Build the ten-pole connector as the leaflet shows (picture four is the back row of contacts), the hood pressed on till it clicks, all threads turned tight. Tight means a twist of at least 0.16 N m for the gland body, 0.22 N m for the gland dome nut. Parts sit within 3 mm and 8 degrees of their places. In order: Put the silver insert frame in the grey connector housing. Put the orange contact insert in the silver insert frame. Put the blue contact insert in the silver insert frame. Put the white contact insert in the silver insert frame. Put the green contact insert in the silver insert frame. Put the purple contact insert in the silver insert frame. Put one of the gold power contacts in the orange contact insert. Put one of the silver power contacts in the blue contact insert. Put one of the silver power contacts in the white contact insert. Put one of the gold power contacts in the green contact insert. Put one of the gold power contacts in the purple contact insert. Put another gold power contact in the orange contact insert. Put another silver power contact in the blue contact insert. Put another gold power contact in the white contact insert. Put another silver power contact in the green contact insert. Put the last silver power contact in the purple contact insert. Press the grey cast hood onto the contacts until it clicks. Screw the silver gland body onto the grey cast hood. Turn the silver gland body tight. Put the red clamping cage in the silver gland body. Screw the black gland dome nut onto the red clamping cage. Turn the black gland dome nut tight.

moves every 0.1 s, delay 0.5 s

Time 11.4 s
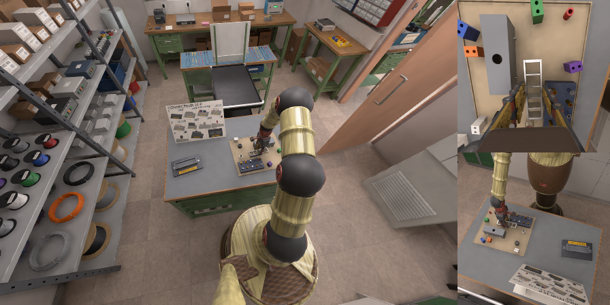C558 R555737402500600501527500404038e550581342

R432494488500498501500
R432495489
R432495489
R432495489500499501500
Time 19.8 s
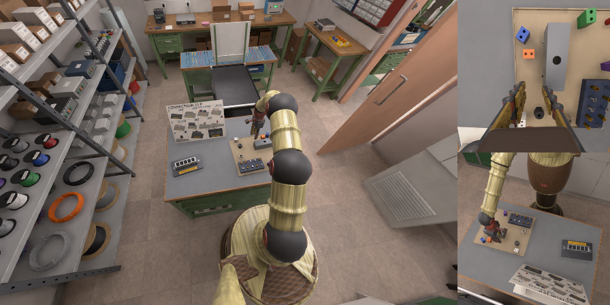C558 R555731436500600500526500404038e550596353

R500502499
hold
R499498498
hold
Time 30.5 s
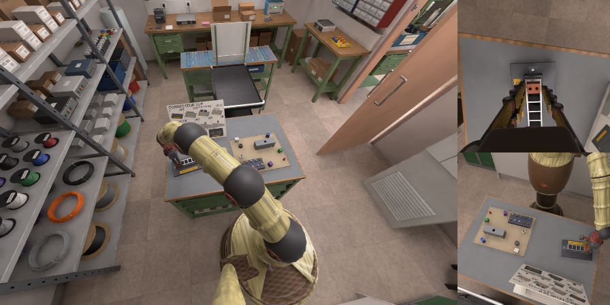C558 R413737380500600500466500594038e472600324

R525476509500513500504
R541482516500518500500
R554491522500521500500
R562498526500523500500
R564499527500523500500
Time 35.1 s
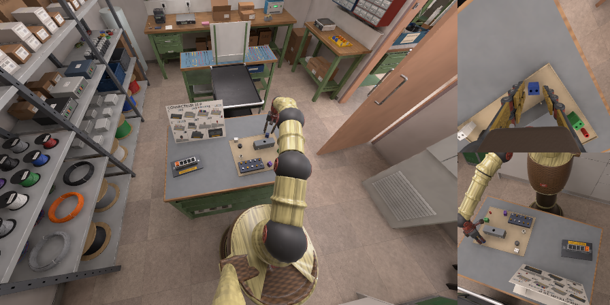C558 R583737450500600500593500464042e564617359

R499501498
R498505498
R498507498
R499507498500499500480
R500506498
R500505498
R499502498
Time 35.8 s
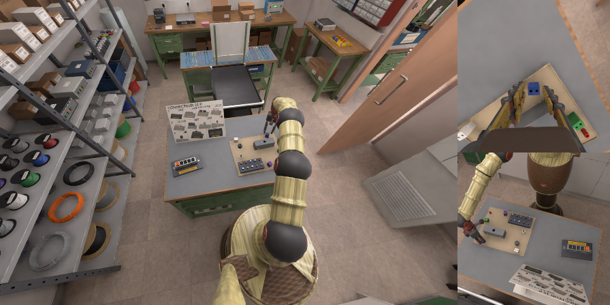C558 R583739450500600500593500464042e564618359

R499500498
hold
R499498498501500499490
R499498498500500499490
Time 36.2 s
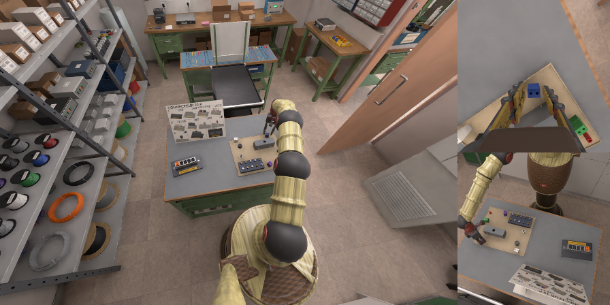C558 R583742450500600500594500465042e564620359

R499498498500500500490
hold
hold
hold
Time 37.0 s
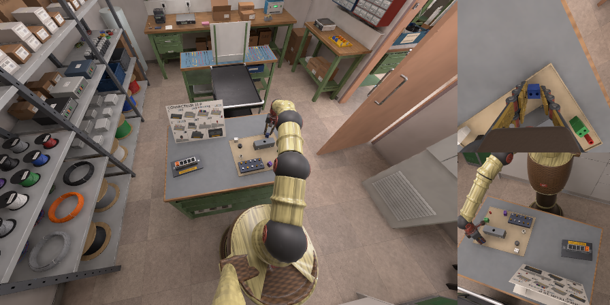C558 R583743450500600500594500465029e564621359

R466489484500506499500
R452491478500508499500
R441493473500509500500
R437493471499509500500
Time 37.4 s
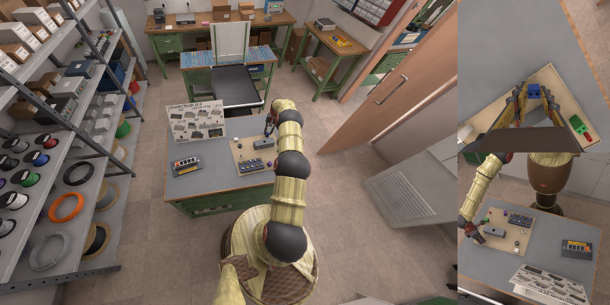C558 R582740449500600500593500464029e564618359

R435492471499509501500
R435492471499509501500
R435492471500509501500
R435493471500509500500
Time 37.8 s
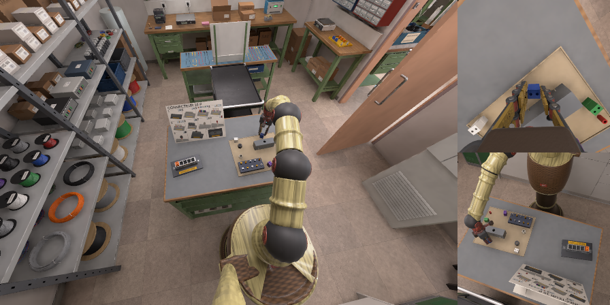C558 R567737443501600501590499456029e557609357

R435492471499509500500
R436493471499509501500
R436493471499509501500
R436493471500509501500
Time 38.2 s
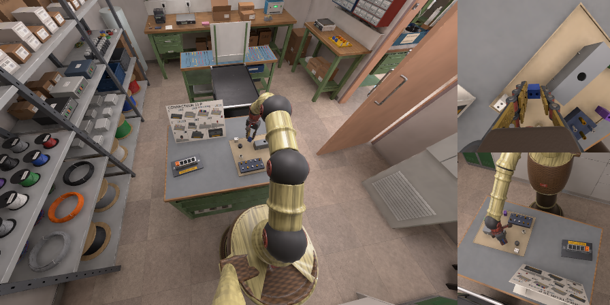C558 R538735431501600501582500443029e540595352

R436492471500509500500
R436492471500509501500
R436493471499509501500
R437493472499509501500
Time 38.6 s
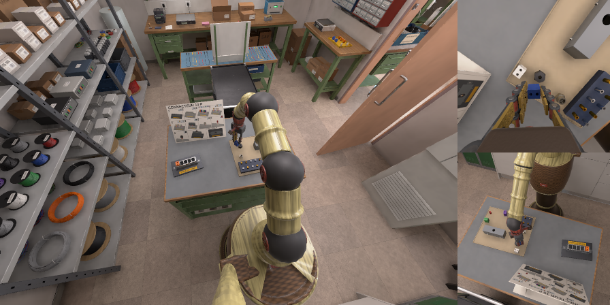C558 R511733420501600500574500433029e526589346

R437493472499509501500
R437492472500509501500
R437492472500509501500
R437493472500509500500
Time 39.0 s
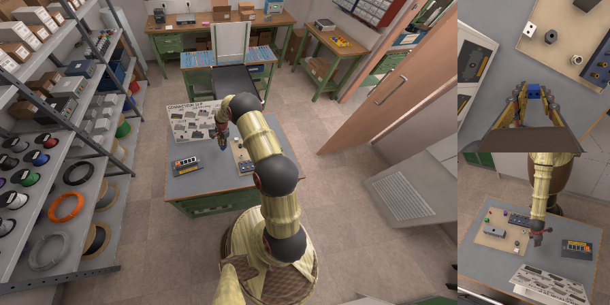C558 R485730409501600501565500424029e511585340

R437493472500509500500
R438493472500509501500
R443492475500509501500
R451494477500509501500
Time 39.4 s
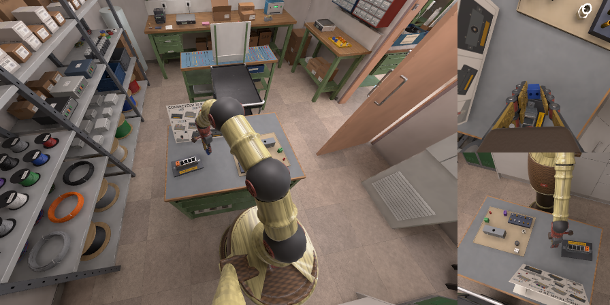C558 R462728400501600500556500417029e500585335

R461496482500508501500
R471500486500506501500
R483504491500504501500
R491506495
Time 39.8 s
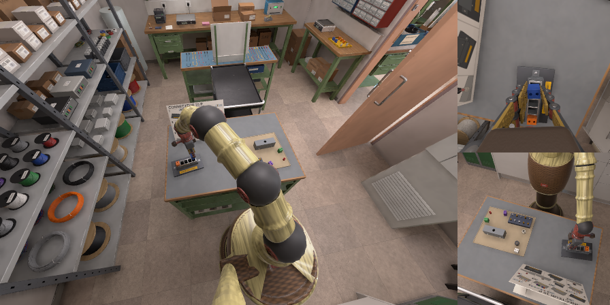C558 R436726389501600500545500411029e487586328

R497506497500501501500
R500503499
hold
hold
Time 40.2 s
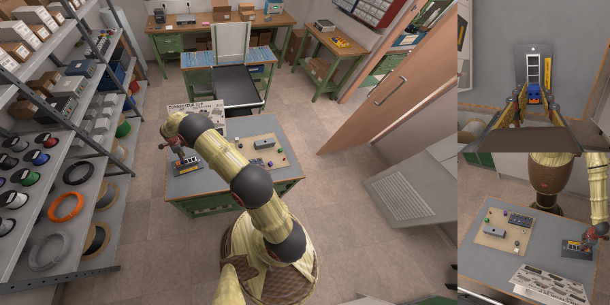C558 R421726383501600500535500406029e478590324

hold
hold
hold
R503498499
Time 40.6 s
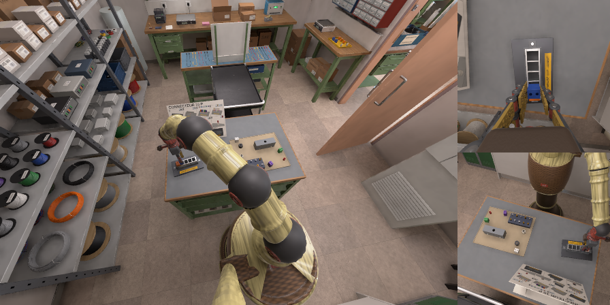C558 R419729382500600500534500406029e476592323

R504498500
hold
hold
hold
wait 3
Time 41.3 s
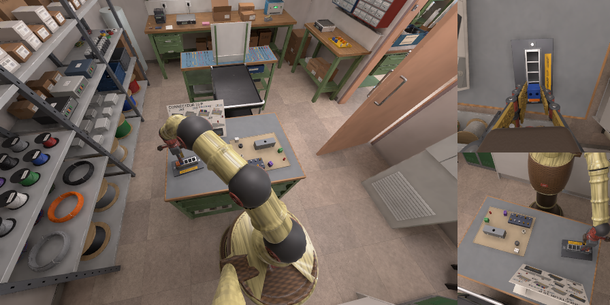C558 R419729382500600500534500406029e477592323

R501500499
R501501499
R502503499
R502503499
R502503499
R501502499
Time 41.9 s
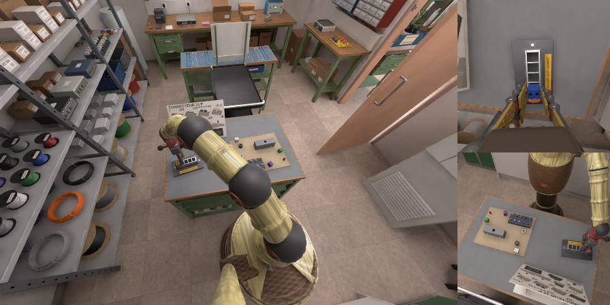C558 R419729382500600500534500406029e477592324

hold
hold
hold
hold
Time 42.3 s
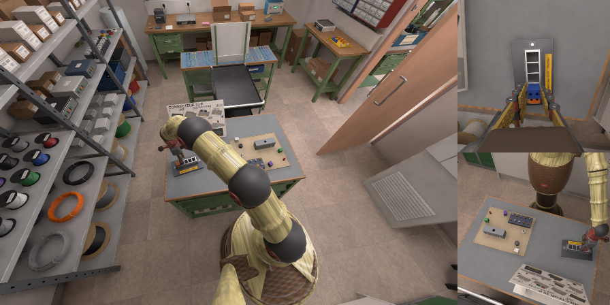C558 R419731382500600500534500406029e476593324

R502504499
R502510499
R502513499
R501509499500500500510
R501504499500500500509
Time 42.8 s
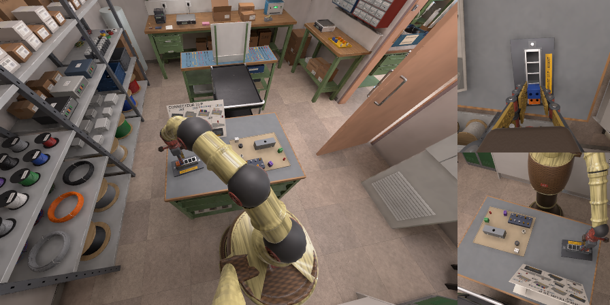C558 R419731382500600500534500406029e476594324

R501500499
Re495503504
hold
hold
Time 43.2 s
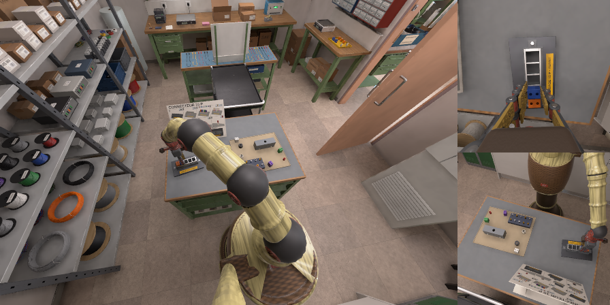C558 R419736382501600500534500406029e475597325

hold
hold
hold
hold
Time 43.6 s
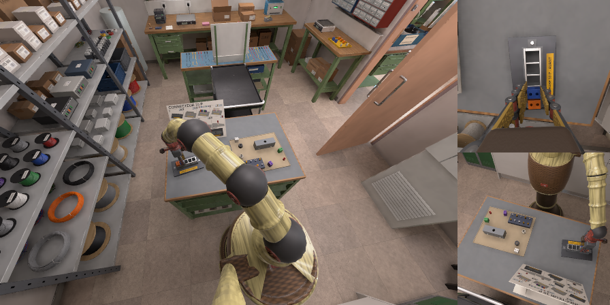C558 R419737382500600500534500406034e475597326

R502490499
R504483500500499500500
R512477505500494501500
R524477511500488500504
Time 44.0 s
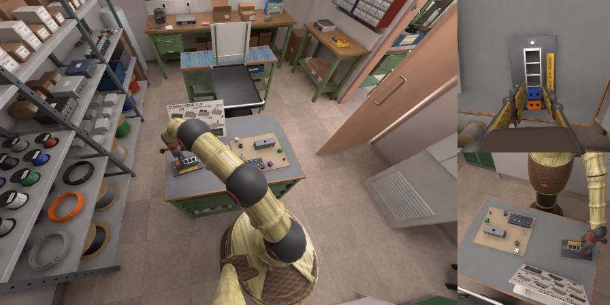C558 R419737382501600500534500406038e475597326

R539483521500483500500
R550492529500480500500
R558500533499479500500
R560501534500478500500
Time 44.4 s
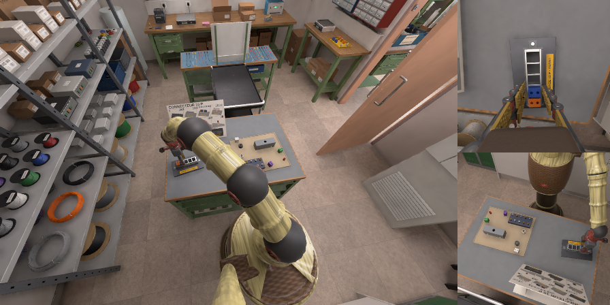C558 R420733382500600500535500406038e476595325

R560502534500478500500
R560501534500478500500
R561501533500479499500
R561501534501479499500
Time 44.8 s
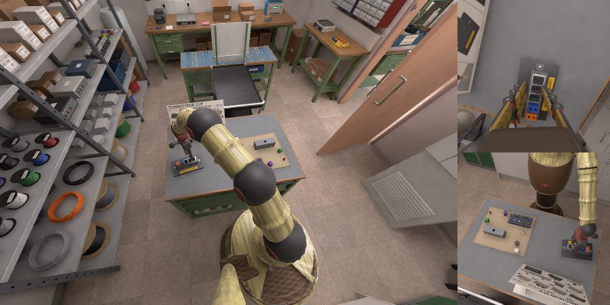C558 R436728392500600500557500418040e484589329

R561502534501478500500
R560502534500478500500
R561502534500478500500
R560501535501478500500
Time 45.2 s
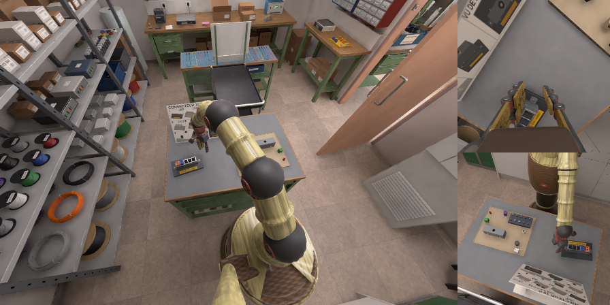C558 R460730406500600499580500439042e497589337

R558501533501479500500
R553502529501479499500
R545503525501480499500
R537504520501482499500
